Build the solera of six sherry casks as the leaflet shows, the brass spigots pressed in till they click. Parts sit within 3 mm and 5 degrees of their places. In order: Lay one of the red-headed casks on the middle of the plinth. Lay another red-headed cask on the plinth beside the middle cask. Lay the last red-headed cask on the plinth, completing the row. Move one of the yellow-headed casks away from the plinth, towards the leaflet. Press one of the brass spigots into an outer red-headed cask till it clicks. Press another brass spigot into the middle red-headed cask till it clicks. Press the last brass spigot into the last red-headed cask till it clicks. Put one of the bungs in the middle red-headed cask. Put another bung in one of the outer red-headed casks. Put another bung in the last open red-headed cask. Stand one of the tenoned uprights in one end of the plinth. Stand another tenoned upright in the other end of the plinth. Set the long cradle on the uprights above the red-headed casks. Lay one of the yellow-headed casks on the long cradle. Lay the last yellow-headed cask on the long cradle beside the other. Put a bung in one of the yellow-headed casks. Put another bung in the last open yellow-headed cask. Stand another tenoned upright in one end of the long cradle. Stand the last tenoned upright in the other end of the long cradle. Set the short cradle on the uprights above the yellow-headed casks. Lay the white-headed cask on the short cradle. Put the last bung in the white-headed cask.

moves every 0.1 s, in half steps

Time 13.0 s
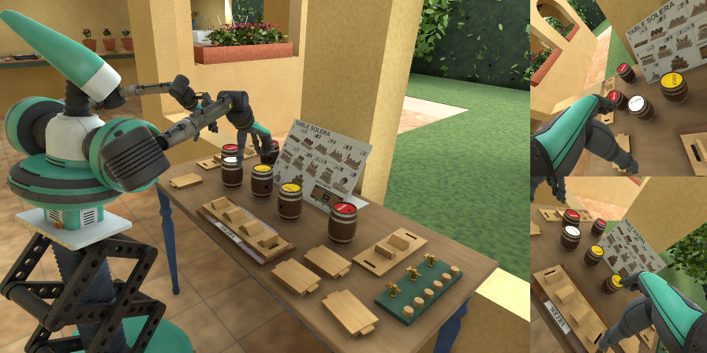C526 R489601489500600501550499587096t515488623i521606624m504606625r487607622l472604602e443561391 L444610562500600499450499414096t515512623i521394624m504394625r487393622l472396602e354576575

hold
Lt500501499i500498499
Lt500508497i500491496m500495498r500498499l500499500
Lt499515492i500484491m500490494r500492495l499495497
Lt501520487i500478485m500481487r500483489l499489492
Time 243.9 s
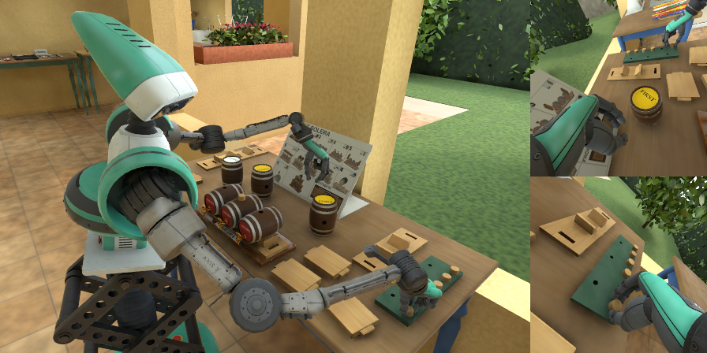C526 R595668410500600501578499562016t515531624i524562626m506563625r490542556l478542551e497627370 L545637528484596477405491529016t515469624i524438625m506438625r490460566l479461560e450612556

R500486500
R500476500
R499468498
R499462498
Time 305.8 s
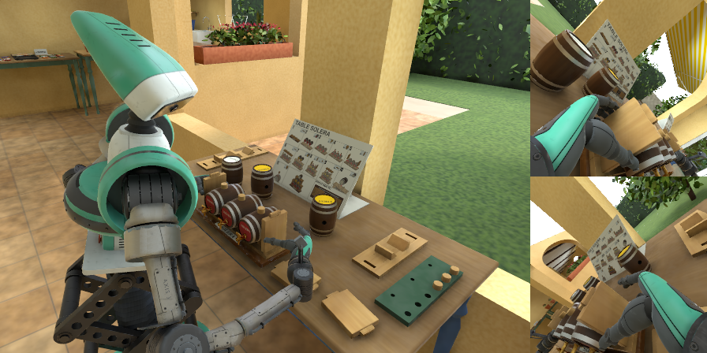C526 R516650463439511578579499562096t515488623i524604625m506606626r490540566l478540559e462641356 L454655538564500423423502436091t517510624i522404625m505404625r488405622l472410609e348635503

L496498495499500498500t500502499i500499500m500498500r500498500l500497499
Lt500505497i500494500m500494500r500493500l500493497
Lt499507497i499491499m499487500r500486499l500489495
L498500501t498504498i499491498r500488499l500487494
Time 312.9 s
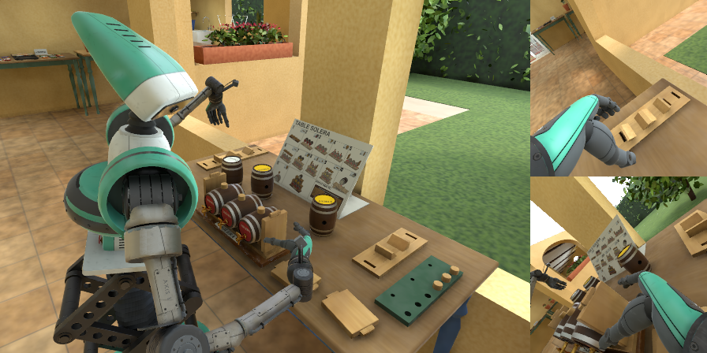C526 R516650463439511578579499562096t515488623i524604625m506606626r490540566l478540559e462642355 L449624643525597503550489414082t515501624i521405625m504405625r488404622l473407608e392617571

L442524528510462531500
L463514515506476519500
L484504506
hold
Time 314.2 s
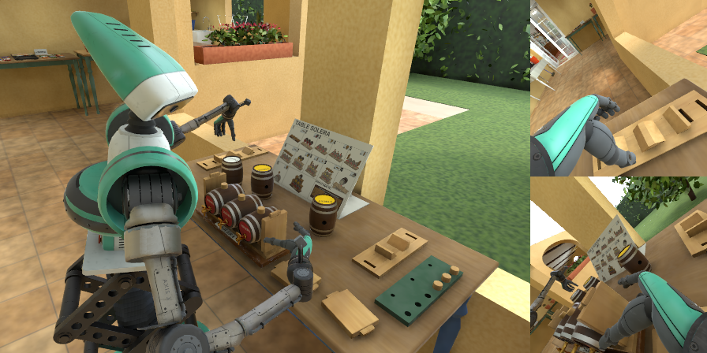C526 R516650463439511578579499562096t515488623i524604625m506606626r490540566l478540559e462642356 L456647658512599508563499422082t515501624i521405625m504405625r488404622l473407608e409615572

L537566531
L525556521
L512542511
L505528503
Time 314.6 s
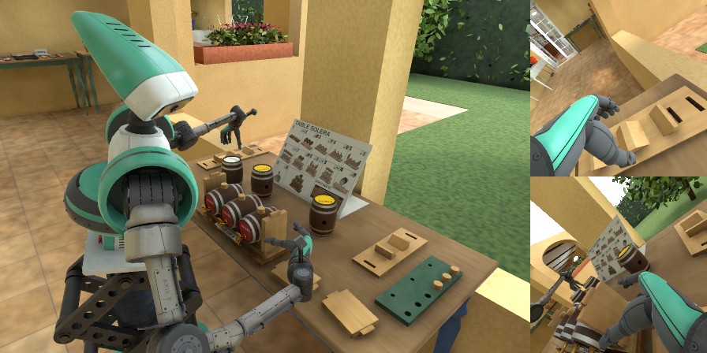C526 R516650463439511578579499562096t515488623i524604625m506606626r490540566l478540559e462642355 L462659663511599508563500422082t515501624i521405625m504405625r488404622l473407608e420615571

L501516502
L500508500
hold
hold
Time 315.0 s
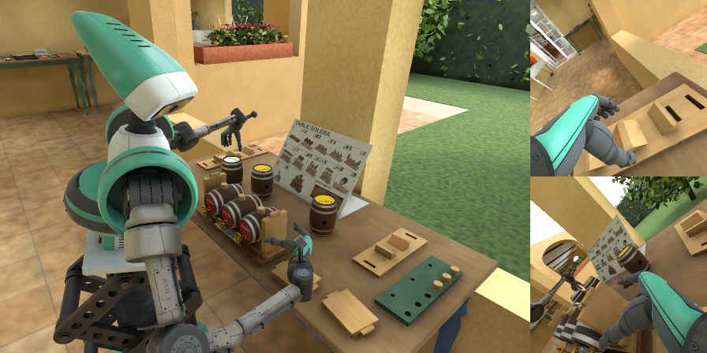C526 R516650463439511578579499562096t515488623i524604625m506606626r490540566l478540559e462642356 L462661663511599509563500422082t515501624i521405625m504405625r488404622l473407608e420615571

hold
L500506500
L502516499498500501500
L504528499
L503536500
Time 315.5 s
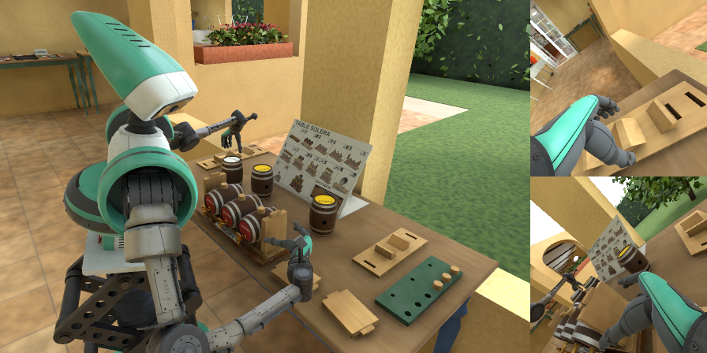C526 R516650463439511578579499562096t515488623i524604625m506606626r490540566l478540559e462642356 L462664663511599508563500422082t515501624i521405625m504405625r488404622l473407608e422616570

L501534502499500498500
L501526502
L503516500
L500510500
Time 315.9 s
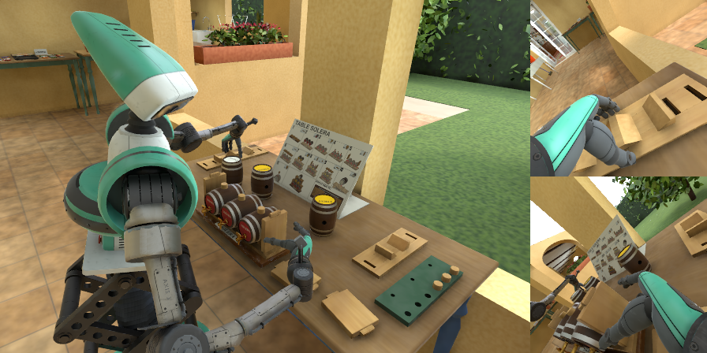C526 R516650463439511578579499562096t515488623i524604625m506606626r490540566l478540559e462642356 L463670663511599508563499422082t515501624i521405625m504405625r488404622l473407608e424616569

hold
hold
Lt500496500i500503500m500503500r500502500l500504501
Lt500491500i500509500m500509500r500508500l500510501
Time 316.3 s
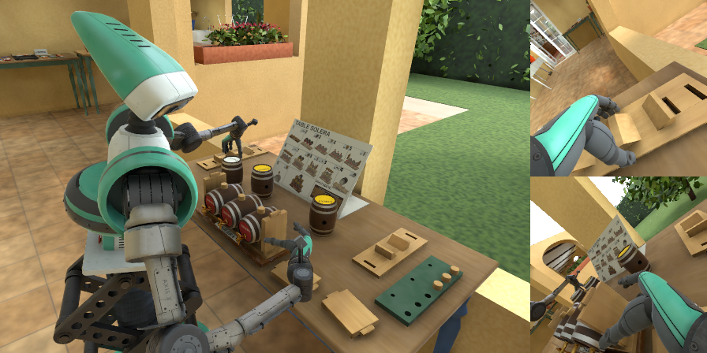C526 R516650463439511578579499562096t515488623i524604625m506606626r490540566l478540559e462642356 L463671663511599508563499422079t515500624i521407625m504406625r488405622l473410609e424616569

Lt500487500i500512500m500512500r500512500l500513501
Lt500488500i500512500m500512500r500512500
Lt499489500i500511500m500512500r500512500l499502499
Lt500491500i500505500m500502500r500505500l499498500
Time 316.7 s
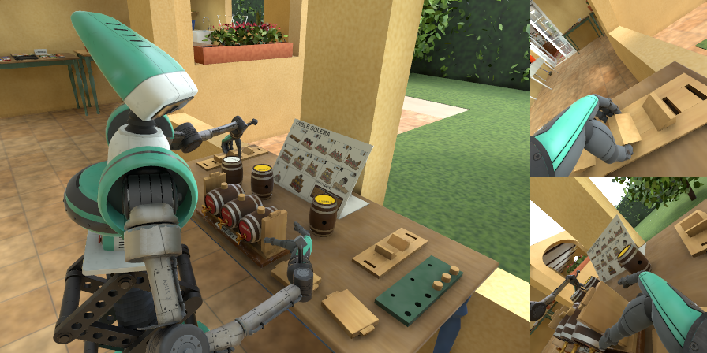C526 R516650463439511578579499562096t515488623i524604625m506606626r490540566l478540559e462642356 L463671663511599508563499422057t515490624i521419626m504418626r487419622l473420609e424616569

Lt501475496i499512499m500504499
Lt503458489i499519497m500508498r500505499l500499500
Lt504456487i499521496m500510497
Lt504455486i500525495m500514497l500502500
Ll500504500
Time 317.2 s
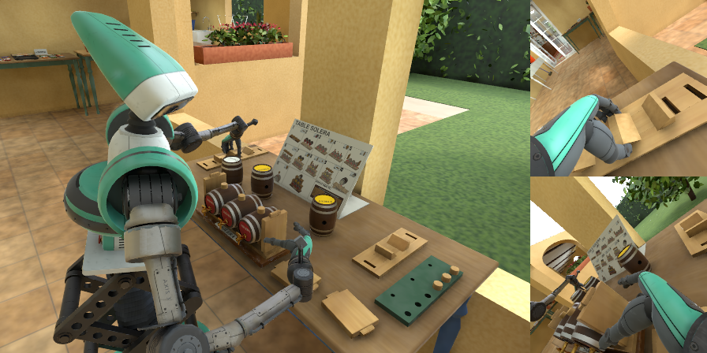C526 R516650463439511578579499562096t515488623i524604625m506606626r490540566l478540559e462642356 L463671663511599508563499422054t515487624i521418625m504418625r487418622l472421609e424616569

Lt504457486
Lt503460488i499523496m500513498
Lt503465491i499520497m500511498r501505499
L500496500t502468492i499519497m500510498
L500490500t502470493i500517497r500504500
L500480500t502472495i500516498m501509499r500504500
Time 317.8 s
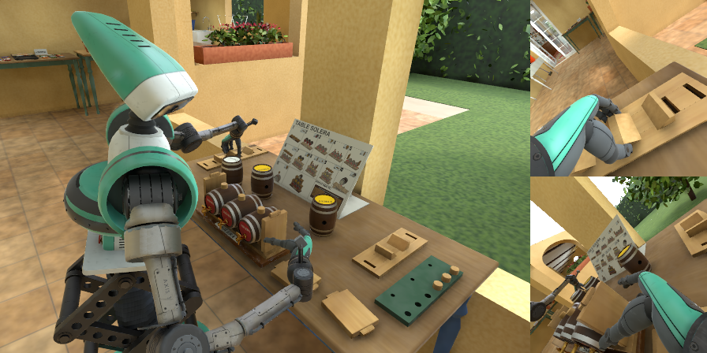C526 R516650463439511578579499562096t515488623i524604625m506606626r490540566l478540559e462642356 L463670663511599508563499422054t516487624i521418625m504418625r487418622l472423609e424616569

L499468498t501473495
L499460498
L499454498m500508498
L502458499t501469494i500517498m500509498
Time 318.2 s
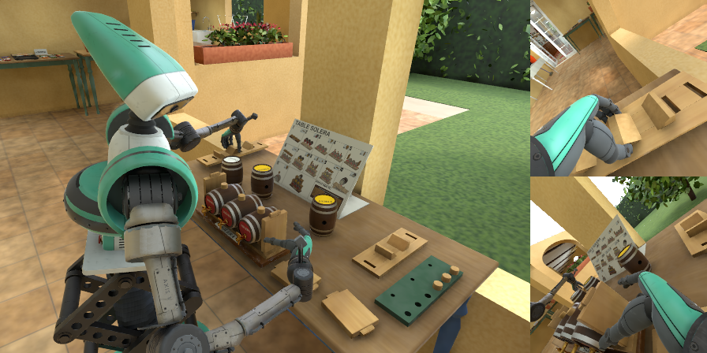C526 R516650463439511578579499562096t515488623i524604625m506606626r490540566l478540559e462642356 L463663663511599508563499422055t516488624i521418625m504418626r487418622l472423609e422615570

L500468500t501465492i500519497m500510498r500504499
L499480498t501463491i500520497m500511498r500505499
L499488498
hold
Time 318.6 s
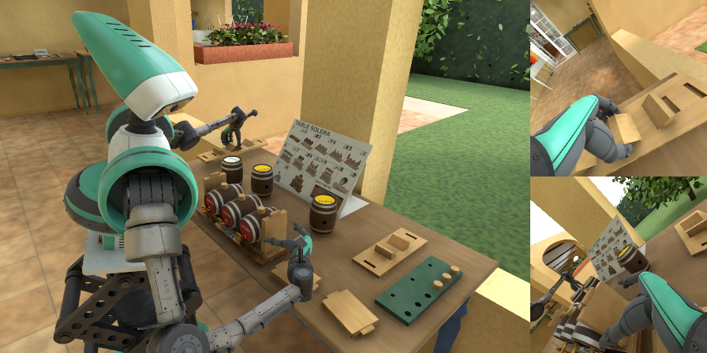C526 R516650463439511578579499562096t515488623i524604625m506606626r490540566l478540559e462642356 L463660663511599508563499422054t516487625i521418625m504418626r487418621l472423609e421614571

hold
hold
R503486500497500497500 L499480498t501465491
R507472499495500491500 L497462500498500501500
